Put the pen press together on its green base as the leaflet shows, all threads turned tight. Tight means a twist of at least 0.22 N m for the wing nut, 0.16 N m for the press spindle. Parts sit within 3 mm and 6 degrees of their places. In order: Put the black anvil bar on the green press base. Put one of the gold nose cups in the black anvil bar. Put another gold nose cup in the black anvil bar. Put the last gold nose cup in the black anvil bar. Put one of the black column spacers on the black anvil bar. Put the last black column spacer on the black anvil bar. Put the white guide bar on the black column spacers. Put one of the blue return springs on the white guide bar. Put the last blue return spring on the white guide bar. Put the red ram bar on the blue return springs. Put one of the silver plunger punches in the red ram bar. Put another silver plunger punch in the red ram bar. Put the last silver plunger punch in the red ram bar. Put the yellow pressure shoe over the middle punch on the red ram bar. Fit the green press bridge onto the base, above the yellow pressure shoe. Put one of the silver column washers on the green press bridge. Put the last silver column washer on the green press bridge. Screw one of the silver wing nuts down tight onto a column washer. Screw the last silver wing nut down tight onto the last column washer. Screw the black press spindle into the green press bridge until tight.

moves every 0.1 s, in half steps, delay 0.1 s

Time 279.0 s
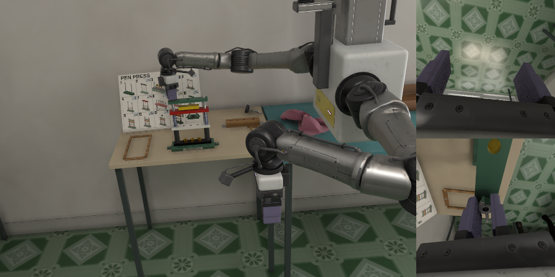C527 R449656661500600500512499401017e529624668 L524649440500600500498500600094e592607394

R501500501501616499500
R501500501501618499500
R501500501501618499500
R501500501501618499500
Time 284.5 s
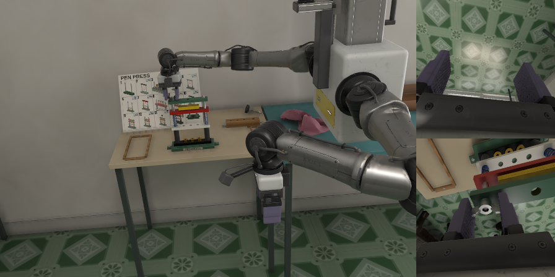C527 R449656661500600499596500474037e529622669 L524649440500600500498500600094e592607394

R503500503501618498500
R501500501501618499500
R501500501501620499500
R502500501501620498500
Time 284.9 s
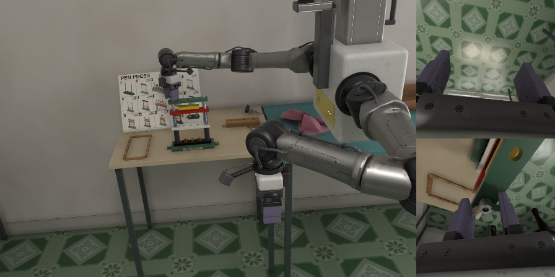C527 R449656661500600499543500410037e529623669 L524649440500600500498500600094e592607394

R503500503500618497500
R503500503501616498500
R501500501501616499500
R501500501501618499500
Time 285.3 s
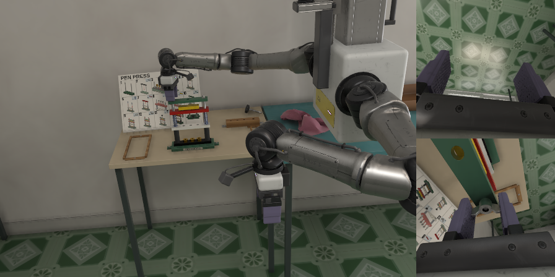C527 R449656661500600499460499408037e529625668 L524649440500600500498500600094e592607394

R501500501501618499500
R503500503501616499500
R503500503501616499500
R503500503500616497500
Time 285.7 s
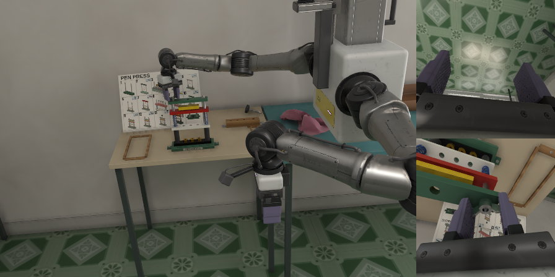C527 R449656661500600499408499460037e529626668 L524649440500600500498500600094e592607394

R503500503500618497500e497514492
R503500503500618497500
R503500503500618497500
R503500503500618497500
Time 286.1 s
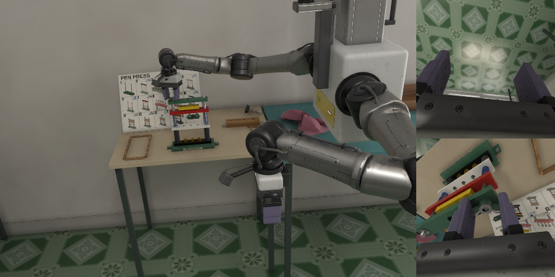C527 R449656661499600499415500553037e529629666 L524649440500600500498500600094e592607394

R503500503500608497510
R503500503500568497509
R503500503500526497500
hold
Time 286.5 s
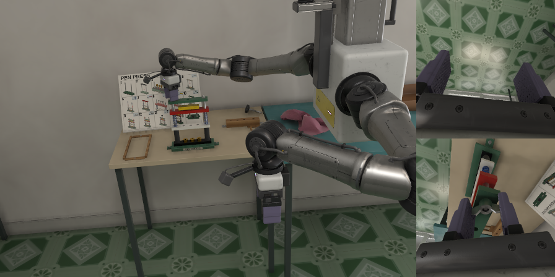C527 R449656661499600500453500588037e528631665 L524649440500600500498500600094e592607394

hold
hold
R498500499498492499500
R498500499500452500500
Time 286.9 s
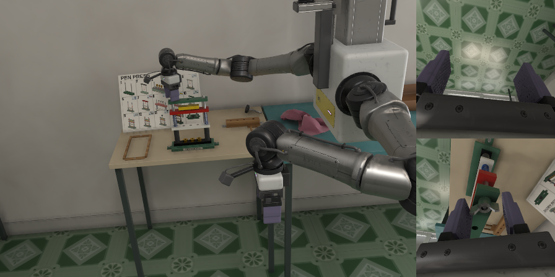C527 R449656661500600499451501587046e528630665 L524649440500600500498500600094e592607394

R500500500500410500500
R500498500500388500500
R500498500499384502500
R500500500499382502500
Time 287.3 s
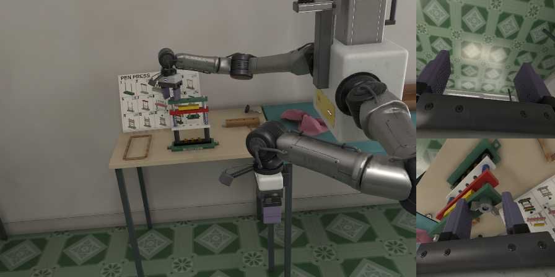C527 R449656661500600500405501532046e529628667 L524649440500600500498500600094e592607394

R500502500500382500500
R500500500500382500500
R500498500499384501500
R500500500499384501500
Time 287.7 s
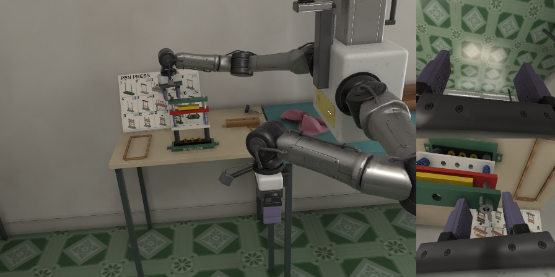C527 R449656661500600500409500458046e529626667 L524649440500600500498500600094e592607394

R500500500500384500500
R500500500500384500500
R500500500500384500500
R500500500497382500500
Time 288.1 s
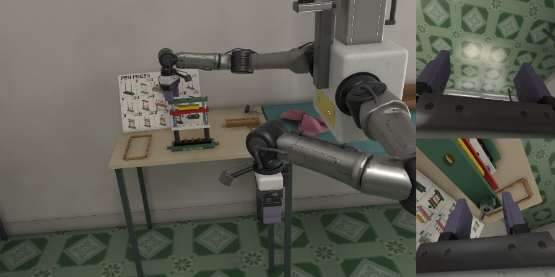C527 R449656661500600500472500404046e529624668 L524649440500600500498500600094e592607394

R500500500497382500500
R500498500499384501500
R500500500500384500500
R500500500500384500500
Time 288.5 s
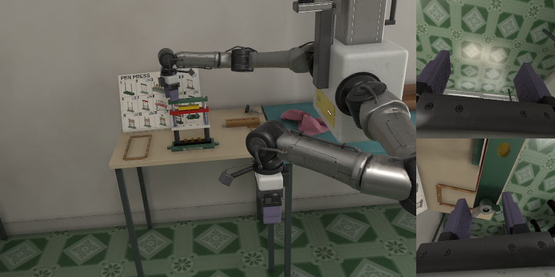C527 R449656661500600499554499416046e529622669 L524649440500600500498500600094e592607394

R500500500499382501500
R500498500499382501500
R500500500500384500500
R500500500500384500500
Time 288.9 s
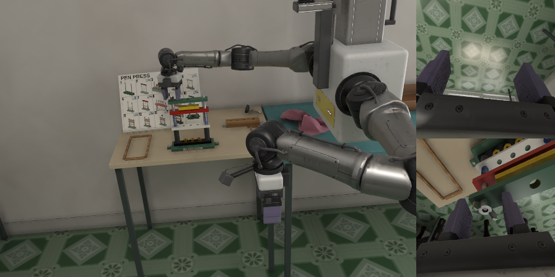C527 R449656661500600500599500486046e530621670 L524649440500600500498500600094e592607394

R500500500499390502460
R500500500499430501460
R500500500500474500460
hold
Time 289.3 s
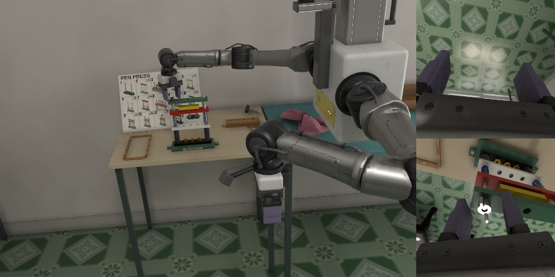C527 R449656661500600499588500547046e530619670 L524649440500600500498500600094e592607394

hold
R500500500500500500464
hold
hold
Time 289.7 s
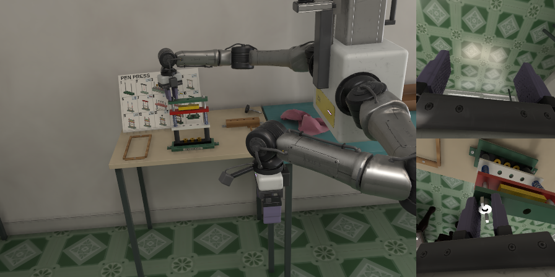C527 R449656661500600499588500547017e530619670 L524649440500600500498500600094e592607394

hold
hold
R501500501500510500500
R501500501501548499500e503510497
R501500501501592499500
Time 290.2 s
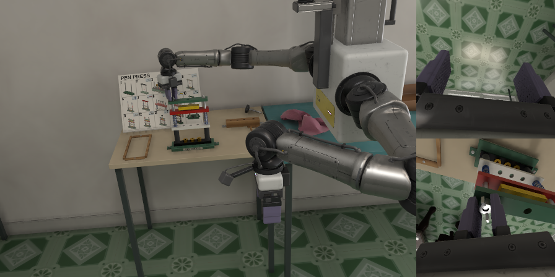C527 R449656661500600500591500542017e530620670 L524649440500600500498500600094e592607394

R501500501501614499500
R503500503501618499500
R503500503501618499500
R501500501500616500500
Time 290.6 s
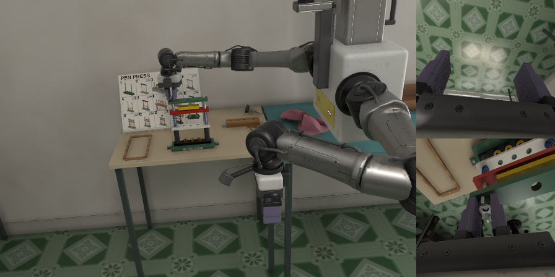C527 R449656661500600500593500463017e530622669 L524649440500600500498500600094e592607394

R501500501500602500500
R502500501500588500500
R500500500501572498500
R500500500501558498500
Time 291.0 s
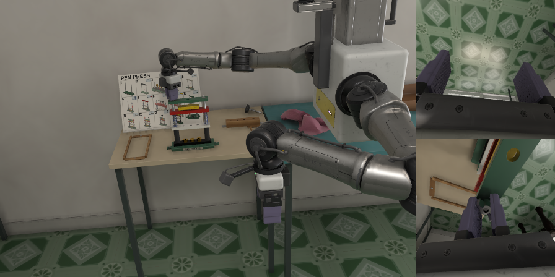C527 R449656661500600500546500411016e530623669 L524649440500600500498500600094e592607394

R499500502500534500500
R499500502500514500500
hold
hold
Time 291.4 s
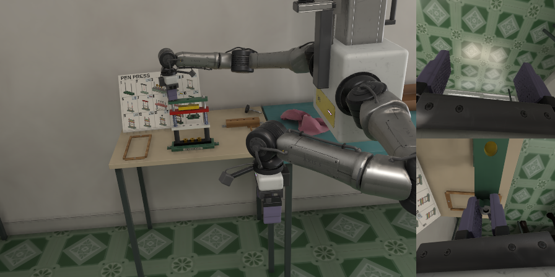C527 R449656661501600500528500404016e530623669 L524649440500600500498500600094e592607394

R499500502500502500512
hold
hold
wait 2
R498500499
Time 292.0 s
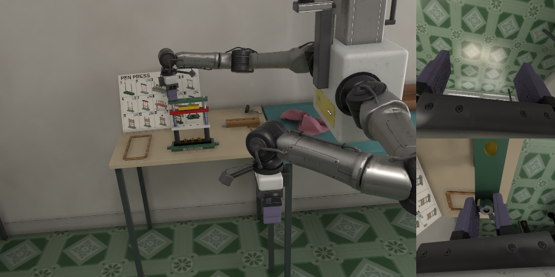C527 R449656661501600500527500404028e529623669 L524649440500600500498500600094e592607394

R504484498
R513454501500498500500
R540444503500490500500
R578460505500480500500
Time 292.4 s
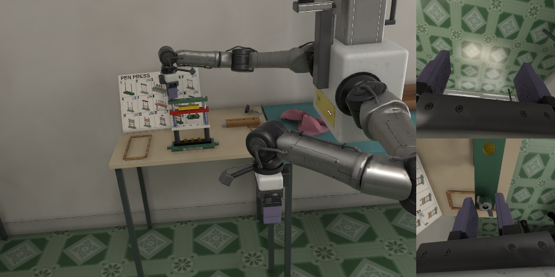C527 R451650661500600500528500404028e532621672 L524649440500600500498500600094e592607394

R607478506500476500504
R615484506498474499500
R614486504498472499500
R611494504498472499500
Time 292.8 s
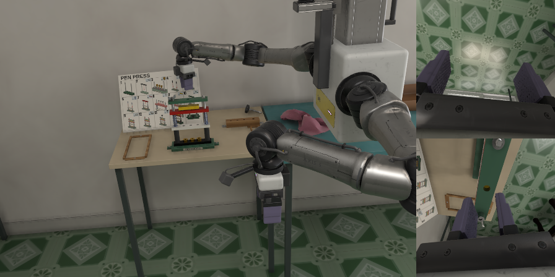C527 R473645662500600500544500410032e551620686 L524649440500600500498500600094e592607394

R611510504498470499500
R611526504500470497500
R606542503500470497500
R598556504498470499500
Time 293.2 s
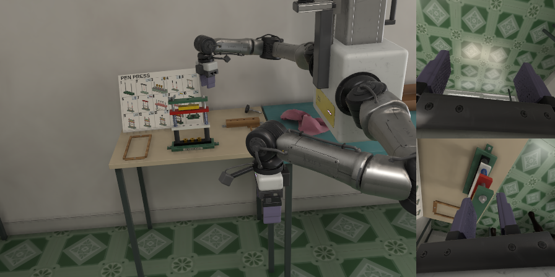C527 R496648663500600501562500422032e572615695 L524649440500600500498500600094e592607394

R591568503498470499500
R584576502498472499500
R578580502499474499500
R577582504499474499500
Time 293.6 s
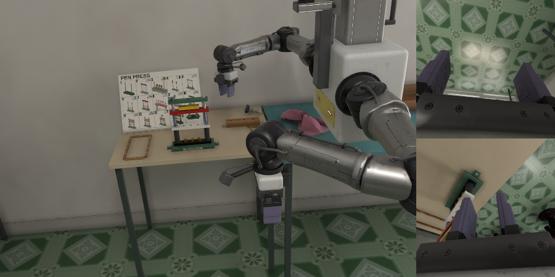C527 R514663664500600500577500436032e589607699 L524649440500600500498500600094e592607394

R577580504499474501500
R577580504499474501500
R578580502500472500500
R578580502500472500500
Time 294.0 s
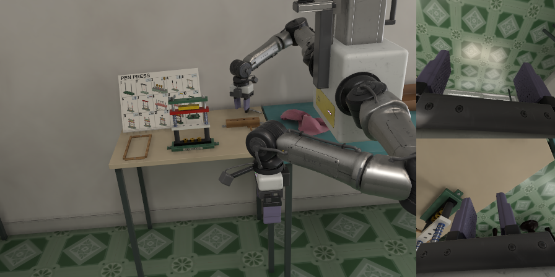C527 R528678664500600500587500450032e596602699 L524649440500600500498500600094e592607394

R575578502500474500500
R574578504500476500500
R564568503500478500500
R550552501500482500500
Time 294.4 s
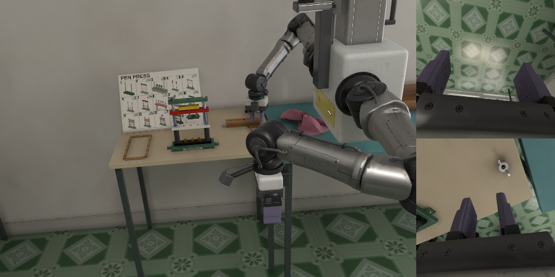C527 R546697665500600500595500470032e599598699 L524649440500600500498500600094e592607394

R531532501500490500500
R514514499500496500500
hold
R500500500
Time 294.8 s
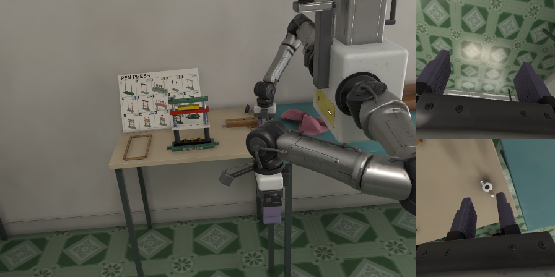C527 R552703665500600500597500477032e599599699 L524649440500600500498500600094e592607394

hold
R499504502500492500500
R500514500500476500500
R500522500500460500500
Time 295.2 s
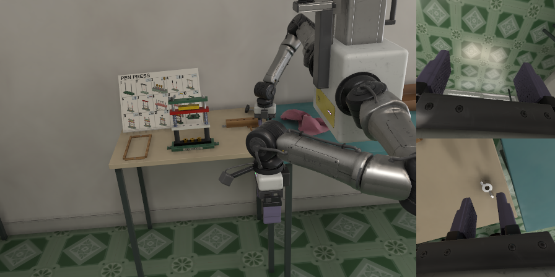C527 R552704665500600500599500485032e599600699 L524649440500600500498500600094e592607394

R503528500500450500500
R503534500500454500500
R501540499500466500500
R500540500500478500500
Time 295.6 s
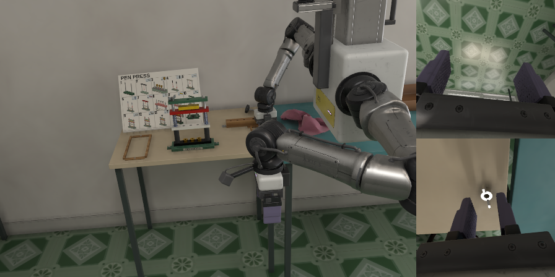C527 R552710665500600500599500514032e596603699 L524649440500600500498500600094e592607394

R500534500
R501524501500498500468
R500512500
hold
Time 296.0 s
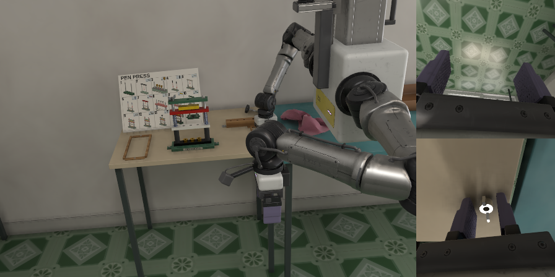C527 R552717665500600500598500521030e594608699 L524649440500600500498500600094e592607394

hold
hold
hold
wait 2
R494466500500502500500
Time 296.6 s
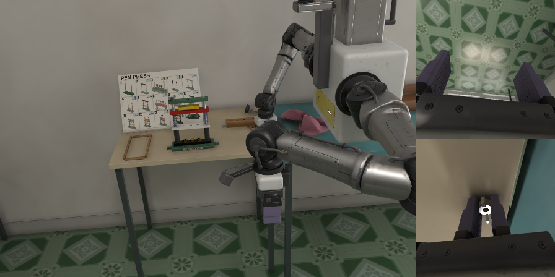C527 R552717665500600500598500521017e594608699 L524649440500600500498500600094e592607394

R484432500500504500500
R459416501500508500500
R435418498500512500500
R422420495498514499500
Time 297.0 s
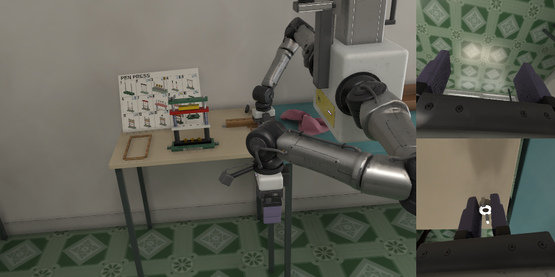C527 R547703665500600500599500516017e596601699 L524649441500600500498500600094e592607394

R419422495498514499500
R420420496500516500500
R420420496501516501500
R420422496500514500500
